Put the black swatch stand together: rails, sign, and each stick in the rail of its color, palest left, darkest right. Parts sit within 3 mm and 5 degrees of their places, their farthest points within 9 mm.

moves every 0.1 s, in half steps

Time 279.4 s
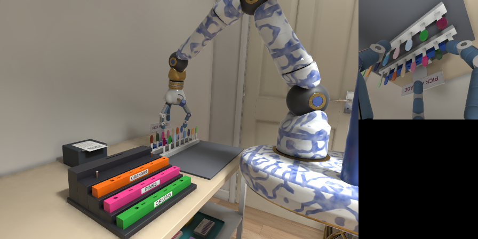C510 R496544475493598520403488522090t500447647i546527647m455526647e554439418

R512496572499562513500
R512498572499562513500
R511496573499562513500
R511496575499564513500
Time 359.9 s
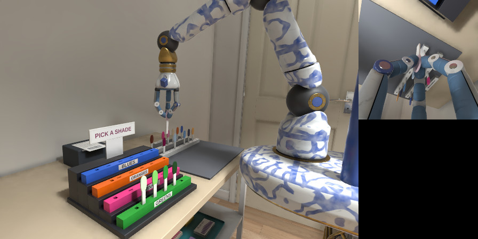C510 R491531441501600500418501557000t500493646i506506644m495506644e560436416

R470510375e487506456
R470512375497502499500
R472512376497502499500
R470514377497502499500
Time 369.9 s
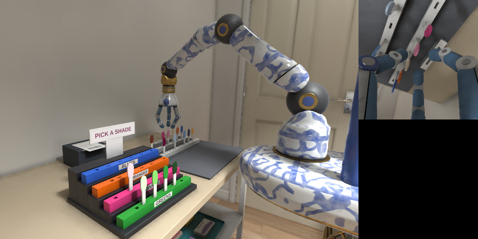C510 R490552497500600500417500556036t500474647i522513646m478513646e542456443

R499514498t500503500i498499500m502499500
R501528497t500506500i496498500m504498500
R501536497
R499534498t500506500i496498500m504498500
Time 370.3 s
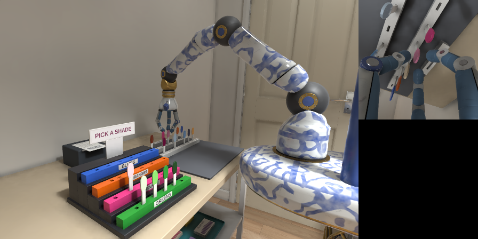C510 R491558497500600500417500556027t500479647i519511646m481511646e541458444

R499526498t500505500i496498500m504498500
R500516500t500505500i496498500m504498500
R500506500501498502500t500505500i496498500m504497500
Rt500505500i496497500m504497500
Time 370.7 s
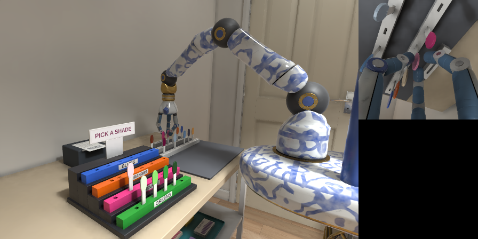C510 R490561497500600500416500555017t500485647i515509647m485509646e540459445

R502500499500500500500t500505500i496497500m504497500
Rt500506500i496497500m504498500
Rt500506500i496498500m504498500
Rt500504500i495498500m504498500
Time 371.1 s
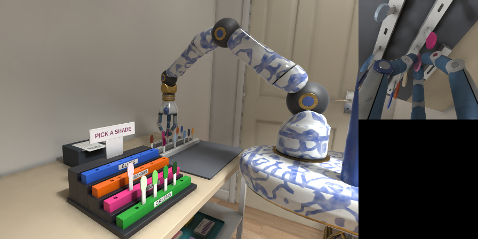C510 R490561497500600500417500555008t500491648i512507647m489507647e540459445

Rt500504497i494497497m505497497
R500498500t500511493i486491491m513491491
R500486500t500518488i479486484m520487484
R500468500t500519488i482486485m519486485
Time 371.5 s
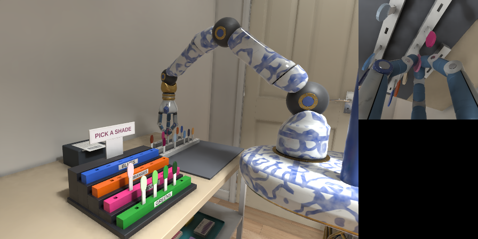C510 R491559497500600500417500555000t500492646i506506645m494506644e540459445

R500442500t500519488i484486487m517487487
R500424500m516486487
R499420496
R499428487i485486487
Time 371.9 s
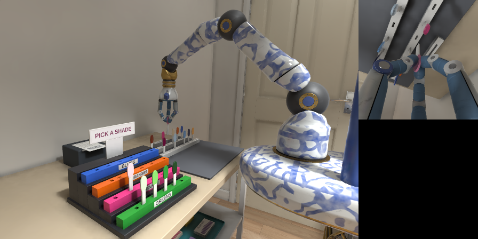C510 R490544496500600500417500555000t500492646i506506644m494505644e544453442

R498442460
R495454429
R492468400499502498500i485485488m515485488
R491480381
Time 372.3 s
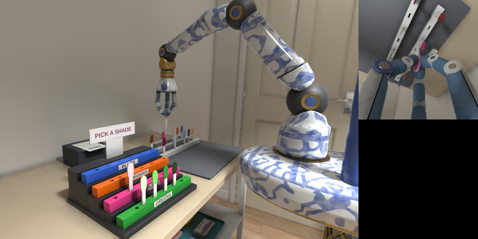C510 R488535480500600501417500556000t500492646i506505644m494505644e548446434

R492488371497502497500
R491492369497502497500i486484487
R489496369
R491498369497502499500
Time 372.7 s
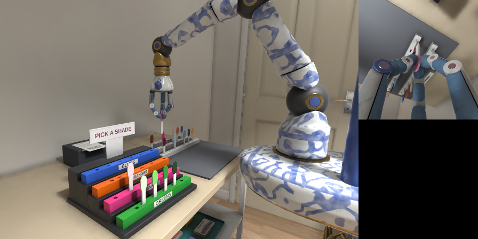C510 R485534452501600500418501557000t500492646i506505645m494505644e553441422

R492500371497504499500m513485488e511490449
R490502371
R489504369497502497500
R491506369t500520488i487484488
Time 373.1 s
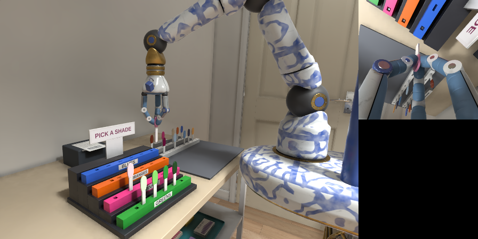C510 R482534425502600499419503558000t500492646i506505645m494505644e554439411

R492508371497502499500
R492510371497502499500
R490516371t500519489i482488486m518488486
R489522376499502498500
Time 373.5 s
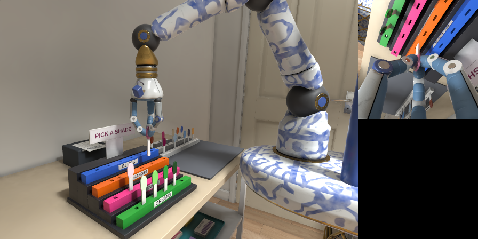C510 R479537397503600498420504559000t500492646i506505645m494505644e552441403

R493532398
R496540422497502499500
R496540456
R498534484
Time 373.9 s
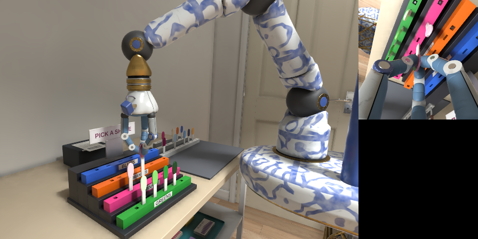C510 R477545384504600498421505560000t500492646i506505645m495505644e547446396

R501520497
hold
hold
hold
R500502500
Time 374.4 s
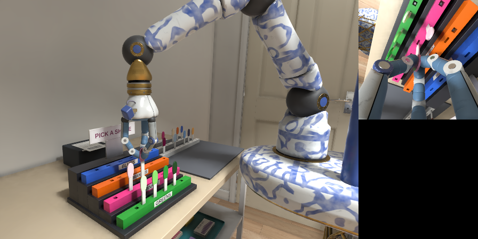C510 R478547383504600497420505560000t500492646i506505645m495505644e547446395

R499506498
R500510496
R501510497
R502510499
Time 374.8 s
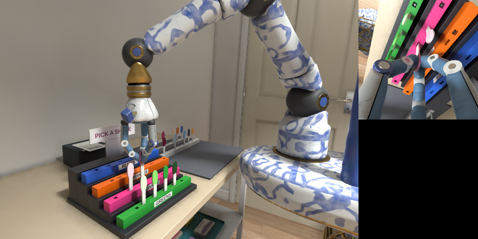C510 R478549383504600497420505560000t500492646i506505645m495505644e546447395

R500510500
R500512500
R500512500
R501512502501500502500
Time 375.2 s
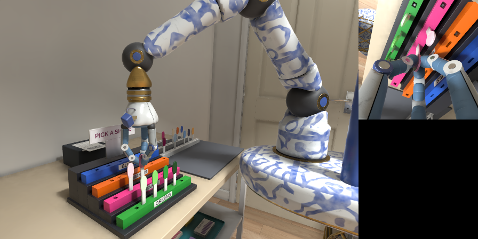C510 R478551383504600497420505560000t500492646i506505645m495505644e545448395

R502510499501500504500
R502510499
R502510499
R500510500
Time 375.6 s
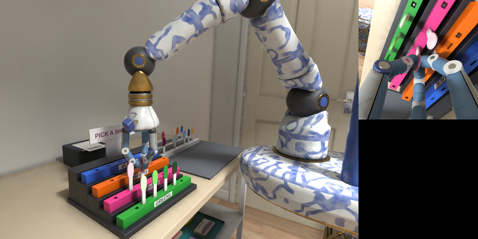C510 R478554383502600498420503560000t500492646i506505645m495505644e545448394

hold
R500500500
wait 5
R501498502t500512493i488491491m512491491
Rt500503498i497498498m503498498
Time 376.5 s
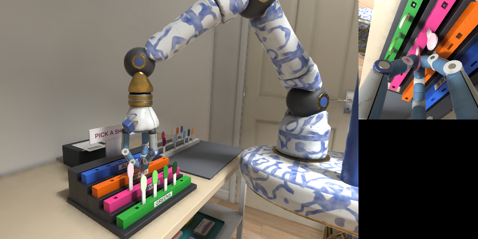C510 R478554383502600498420503560000t500492646i506505645m495505644e545448394

R500498500t500499500i501500500m499500500
Rt500499500i501501500m499501500
Rt500499500i501501500m499501500
R500496500t500498500i502501500m498501500
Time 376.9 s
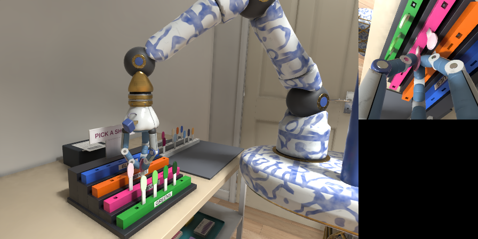C510 R478554383502600498420503560005t500489647i507507645m493507645e545448394

R500486500t500492499i506503500m493503500
R501472502t500486499i512505501m487506501
R501450504t500487500i513505501m487506501
R501434508501498502500
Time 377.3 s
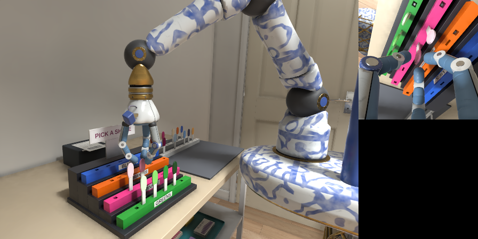C510 R478548383502600498420503560026t500477646i517511646m483511645e547446395

R501432532m495502501
R501440559
R503454593
R503468616502498499500
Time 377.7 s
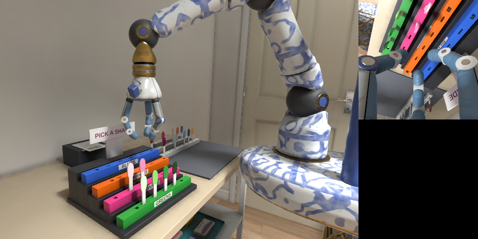C510 R479535395501600498420502560035t500474647i522513646m478513646e553441401

R503480627
R501490628
R502496630501498502500
R505500631
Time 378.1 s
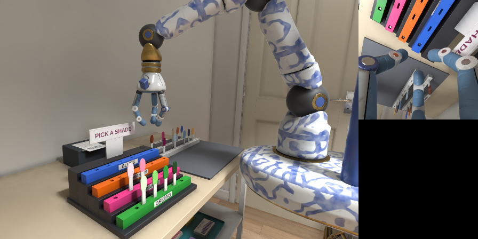C510 R480532421501600498419502558035t500474647i522513646m478513646e554439410

R505502631503498501500
R504504629
R501508628503498501500
R502510630503498501500
